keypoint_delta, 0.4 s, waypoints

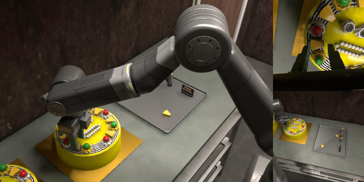R -158 702 596, 0 100 0, 27 0 96, 35. Base. Camera 813, 2 64 77, 100 -3 0

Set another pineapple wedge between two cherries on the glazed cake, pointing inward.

R560468545513501494486500507
